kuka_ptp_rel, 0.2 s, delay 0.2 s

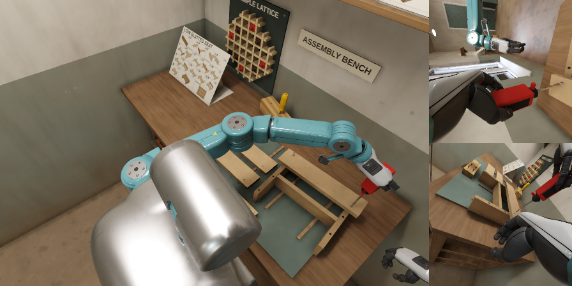R joints 77 58 -63 74 109 -76 -59, 537 -348 142, 0 0 -100, 35 94 0, 17, tips 15 31 124, 24 63 126, 6 62 125. L joints 106 -6 -85 48 93 -43 -60, 647 -153 311, 72 -10 -69, 16 99 2, 36, tips 16 -21 124, 23 -72 126, 7 -71 125. Torso joints 315. Base. Camera -1 -179 959, 38 51 -77, 80 -60 0

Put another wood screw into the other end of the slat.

R: PTP_REL {A1 0.01, A2 -0.05, A3 0.00, A4 -0.10, A5 0.00, A6 -0.03, A7 -0.05}
R: GRIP(17.0)
L: PTP_REL {A1 -0.40, A2 -0.15, A3 -0.06, A4 -0.22, A5 -0.16, A6 0.26, A7 -0.17}
L: GRIP(20.4)
